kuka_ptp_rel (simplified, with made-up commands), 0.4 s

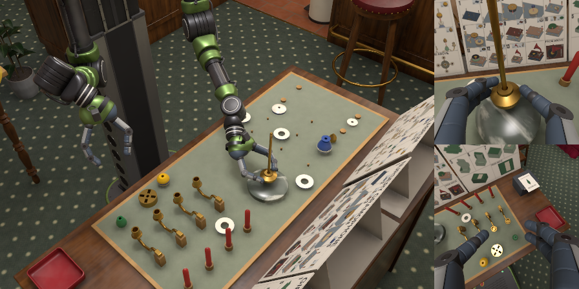R joints 41 -5 136 50 -104 85, 446 -397 306, 53 -23 -82, -40 -92 0, 60, tips 0 -39 145, 12 38 147, -12 38 147. L joints -25 8 65 71 -18 18, 658 -27 83, 94 -2 -34, -8 -98 -17, 40, tips 0 30 146, 12 -21 145, -12 -33 147. Torso joints 786. Base. Camera 1182 -725 1112, -50 48 -72, 72 70 -4

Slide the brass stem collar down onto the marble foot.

L: PTP_REL {A1 0.01, A2 1.76, A3 -5.89, A4 12.85, A5 0.50, A6 -13.49}
L: GRIP(25.4)
L: SET_thumb({thumb_x 0.0, thumb_y 4.8, thumb_z 1.1})
L: SET_middle({middle_x 0.0, middle_y -6.5, middle_z 2.0})
